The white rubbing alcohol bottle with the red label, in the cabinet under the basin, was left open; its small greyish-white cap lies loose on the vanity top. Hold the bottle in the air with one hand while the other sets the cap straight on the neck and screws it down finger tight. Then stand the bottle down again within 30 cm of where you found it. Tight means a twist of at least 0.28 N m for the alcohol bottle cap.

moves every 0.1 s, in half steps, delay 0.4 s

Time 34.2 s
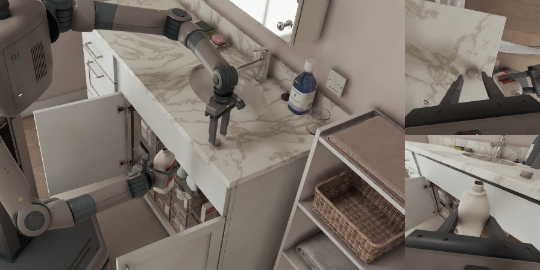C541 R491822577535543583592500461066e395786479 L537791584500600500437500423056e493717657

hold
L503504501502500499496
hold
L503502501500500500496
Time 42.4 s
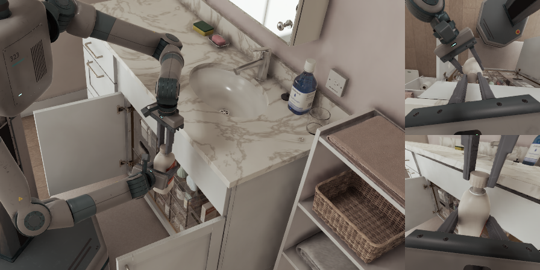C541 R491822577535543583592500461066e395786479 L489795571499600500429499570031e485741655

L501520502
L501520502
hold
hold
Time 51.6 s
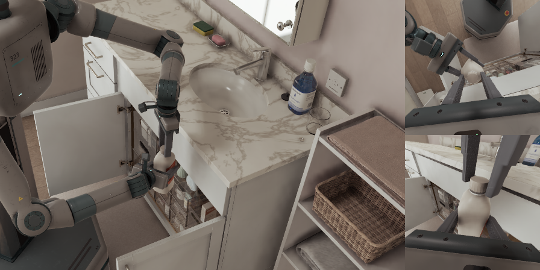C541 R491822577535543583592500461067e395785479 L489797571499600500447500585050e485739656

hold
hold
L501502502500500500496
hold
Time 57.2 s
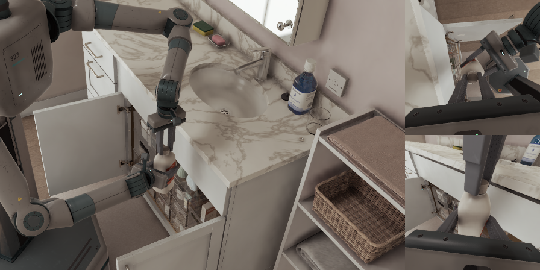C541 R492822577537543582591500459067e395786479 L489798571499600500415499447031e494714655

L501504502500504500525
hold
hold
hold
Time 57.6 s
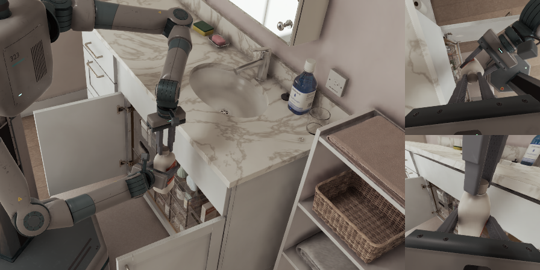C541 R491822577537543582591500459067e395786479 L489798571499600500414499449031e494714655

L503502501496502498500
L504502500488502495500
L503502498479504491500
L505502497470506487500
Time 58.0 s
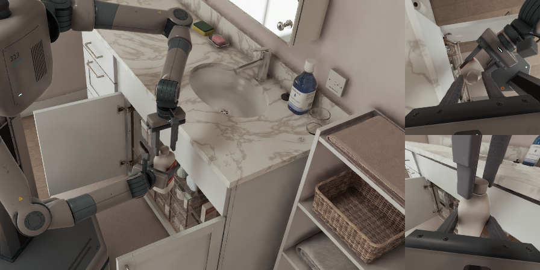C541 R491822577535543583592500461067e395785479 L489799572499600500413499450056e494714655

L505502497462506483500
L505500497459506482500
L502500496458506480500
L504498495457506481500
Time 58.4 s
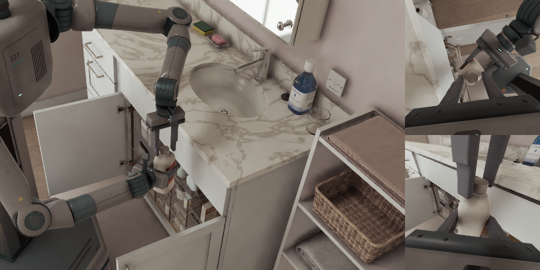C541 R491822577535543583592500461067e395785479 L489799571503600492412499452056e491716662

L504496495457506481500
L504496495457506481500
L504496495457506481500
L503496498457506481500
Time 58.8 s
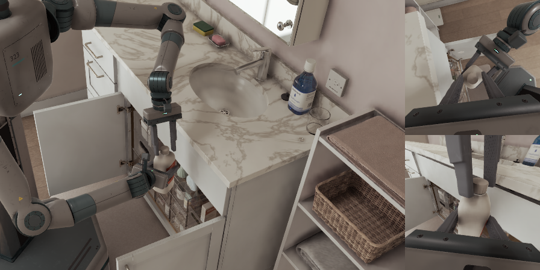C541 R491822577535543583592500461067e395785479 L489799570514594468410498456056e483719677

L504494500458506480500
L504494500461504481500
L503494498464498482500
L503496498467494482500
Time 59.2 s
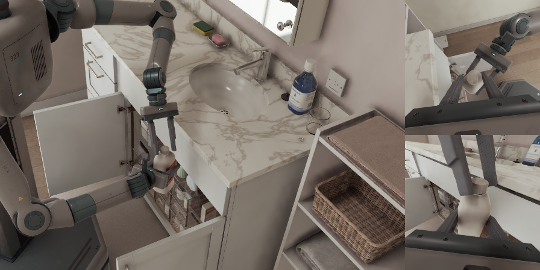C541 R491822577535543583592500461067e395785479 L490798569522580445409498460056e473724690

L503498501469488483500
L505500501473482481500
L505502501477476483500
L507502500479468484500
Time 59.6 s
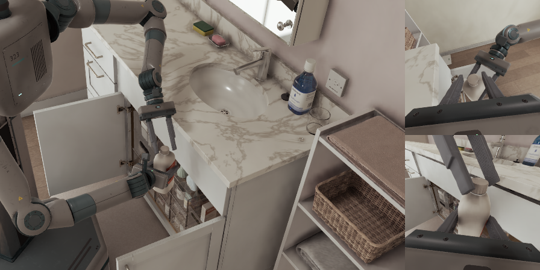C541 R491822577535543583592500461067e395785479 L490796569530562428408499461056e463730699

L510502501482464485500
L510502501485458486500e444596475
L511502503488456486500
L509502504489456488500
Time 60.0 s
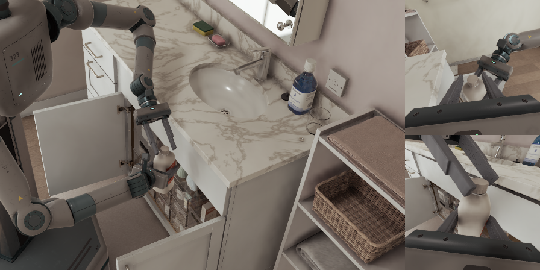C541 R491822577535543583592500461067e395785479 L490796568544547423413502451056e451744701

L508504507489456488500
L507504508487456489500
L504506507487456489500
L506506506489456488500
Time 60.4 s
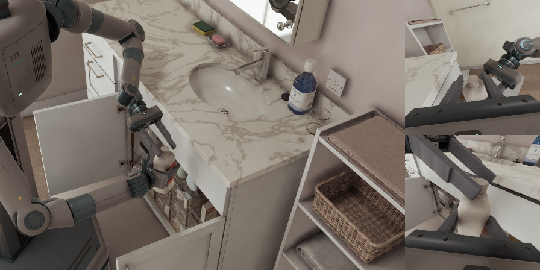C541 R491822577535543583592500461067e395786479 L492796569565536433427504431056e442760696

L503506505490460490500
L503504505491466492500
L503504505494476494500
hold
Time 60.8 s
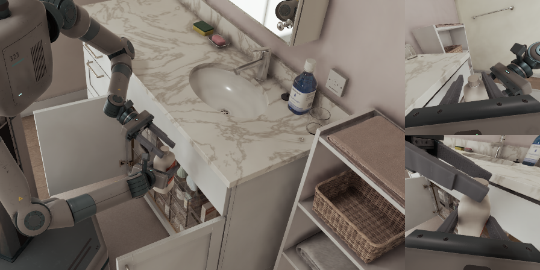C541 R491822577535543583592500461067e395786479 L492797569583527450448502415056e431776686

L504502502499496498500
hold
L503502501500500500492
hold
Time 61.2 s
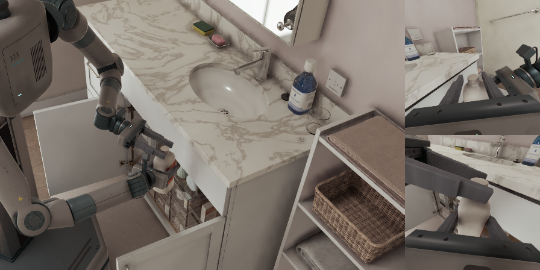C541 R491822577535543583592500461067e395786479 L493797570592520466465500406056e424784678

L503504501500500500492
hold
L501502502500500500492
hold
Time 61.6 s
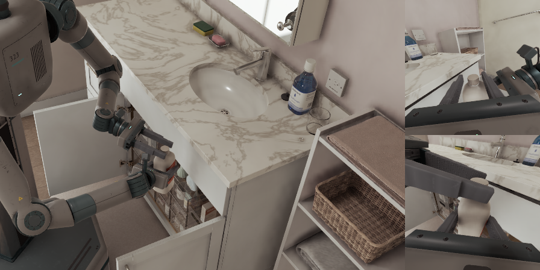C541 R491822577535543583592500461067e395786479 L493797570592520467466500406048e424784677

L501502502500500500492
hold
hold
hold
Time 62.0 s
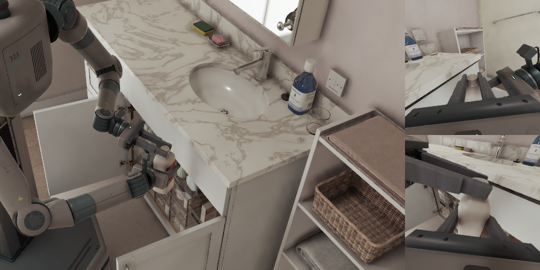C541 R491822577535544583592500461067e396786479 L493797570592519467466500406032e424784677

L503502501500500500492
hold
hold
R501502502 L501504502
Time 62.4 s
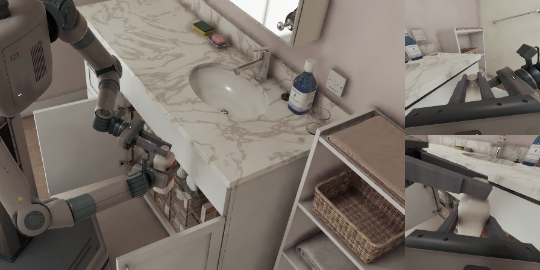C541 R491822577535544583592500461067e395786479 L493797570592519467466500406031e424784677

R501510502e494510497 L501512502e498512497
R501522502e494522497 L501522502e498524497
R503534501e495536496 L503536501e498538497
R503544501e495544496 L503546501e498548497
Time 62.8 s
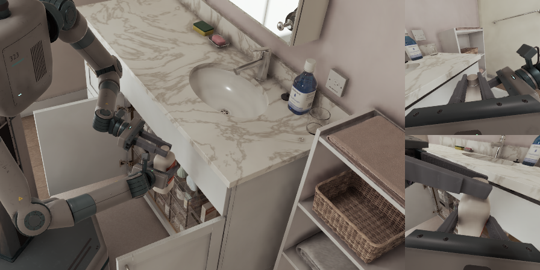C541 R491822577535543583592500461067e395786479 L493797570592519467466500406030e424784677

R502556499e495550496 L503558501e498552497
R502562499e495554499 L503564501e495554496
R503558501e495552499 L503560501e495554496
R503554501e495552496 L501556502e496552498
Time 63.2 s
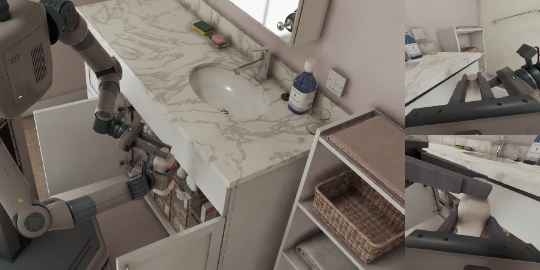C541 R491826577535543583592500461067e395791479 L493801570592519467466500406030e424789677

R501550502e495550496 L501552502e498552497
R500550500e494550494 L501550502e498552497
R502550499e495550496 L503552501e498552497
R502548499e497550495 L503550501e498552497
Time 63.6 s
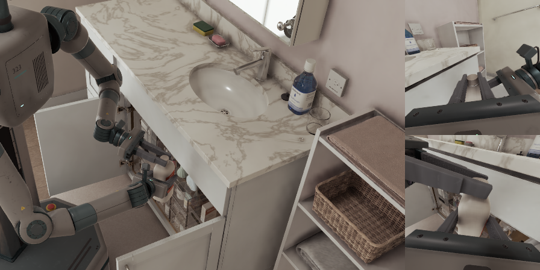C541 R491836577535543583592500461067e395800480 L493811570592519467466500406030e423798677

R503550501e495550496 L503552501e498552497
R503548501e497550495 L501550502e498552497
R503552501e495550496 L501552502e498552497
R502550499e497550495 L501552502e498552497
